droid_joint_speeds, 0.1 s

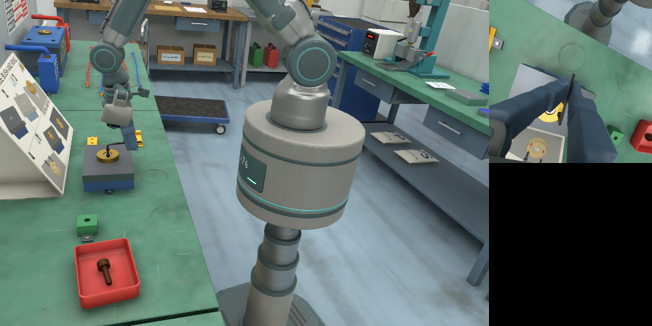R joints 22 42 112 -1 39 -19, 449 -174 111, -20 7 -98, 4 100 6, 3. Torso joints 289. Camera 677 834 620, -45 -76 -47, -88 45 12

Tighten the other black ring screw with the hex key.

[0.00, 0.00, 0.00, 0.00, 0.00, 0.00, 0.80, 0.000]
